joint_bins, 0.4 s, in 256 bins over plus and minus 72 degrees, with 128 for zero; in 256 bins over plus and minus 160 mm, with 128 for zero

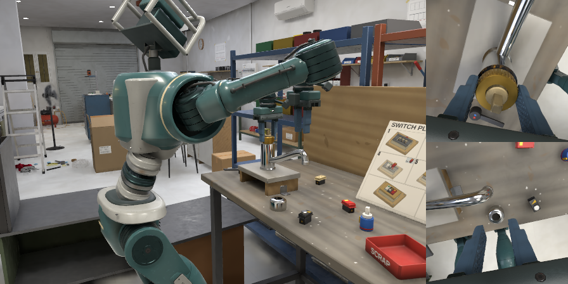R joints 119 47 -106 104 -70 91 -119, 437 -210 1063, -1 -1 -100, -10 -100 1, 30. L joints 95 15 -87 83 94 -94 -21, 486 21 995, 0 0 -100, -100 -2 0, 49. Torso joints 379. Base. Camera -336 -986 1232, 49 85 -19, 87 -50 -3

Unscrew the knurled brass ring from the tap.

129 127 130 124 129 131 126 70 128 128 127 128 129 128 218 91 128 128 128 128
